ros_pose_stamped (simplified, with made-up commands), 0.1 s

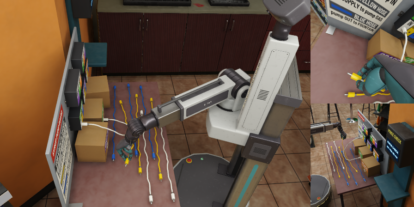R 492 428 900, -35 6 -94, 93 -8 -35, 10, tips 15 35 122, 24 61 123, 6 60 123, -8 29 64, -17 31 56. Base. Camera 164 1272 2095, 17 -73 -66, -96 -29 6
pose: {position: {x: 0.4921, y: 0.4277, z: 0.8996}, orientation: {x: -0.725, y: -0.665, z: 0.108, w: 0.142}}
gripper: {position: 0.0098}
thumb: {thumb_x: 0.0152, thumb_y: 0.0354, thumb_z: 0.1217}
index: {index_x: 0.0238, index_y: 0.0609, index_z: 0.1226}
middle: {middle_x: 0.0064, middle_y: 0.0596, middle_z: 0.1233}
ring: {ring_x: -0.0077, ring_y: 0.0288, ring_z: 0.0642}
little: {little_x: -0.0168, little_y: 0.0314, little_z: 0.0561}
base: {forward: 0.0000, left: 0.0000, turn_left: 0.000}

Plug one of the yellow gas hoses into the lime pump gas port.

pose: {position: {x: 0.5205, y: 0.4384, z: 0.9227}, orientation: {x: -0.777, y: -0.607, z: 0.108, w: 0.123}}
gripper: {position: 0.0000}
thumb: {thumb_x: 0.0170, thumb_y: 0.0527, thumb_z: 0.1147}
index: {index_x: 0.0223, index_y: 0.0532, index_z: 0.1205}
middle: {middle_x: 0.0057, middle_y: 0.0495, middle_z: 0.1190}
ring: {ring_x: -0.0079, ring_y: 0.0292, ring_z: 0.0630}
little: {little_x: -0.0162, little_y: 0.0309, little_z: 0.0576}
base: {forward: -0.0001, left: 0.0000, turn_left: 0.000}
